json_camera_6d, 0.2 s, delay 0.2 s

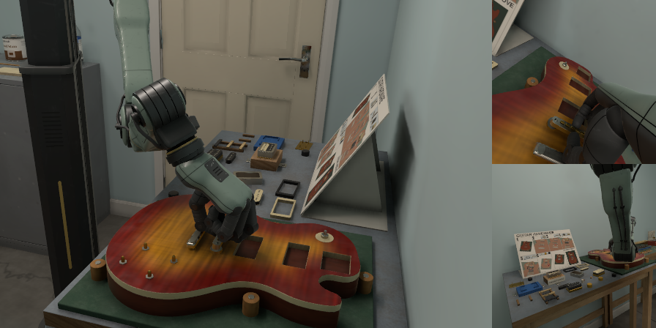R -43 135 788, -10 90 42, 92 24 -30, 1, tips 22 41 128, 24 69 130, 8 54 76, -14 51 67. Base. Camera 498, 5 -92 -39
{"arm": {"position": [-0.043, 0.135, 0.788], "rotation": [0.369, -0.354, 0.859, 0.924, 0.242, -0.297], "gripper": 0.001, "thumb": [0.022, 0.041, 0.128], "index": [0.024, 0.069, 0.130], "middle": [0.008, 0.054, 0.076], "ring": [-0.014, 0.051, 0.067]}, "base": [0.000, 0.000, 0.000]}

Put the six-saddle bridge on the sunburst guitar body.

{"arm": {"position": [-0.043, 0.138, 0.790], "rotation": [0.369, -0.354, 0.859, 0.917, 0.289, -0.275], "gripper": 0.000, "thumb": [0.023, 0.050, 0.124], "index": [0.026, 0.061, 0.126], "middle": [0.008, 0.053, 0.077], "ring": [-0.014, 0.051, 0.067]}, "base": [0.000, 0.000, 0.000]}
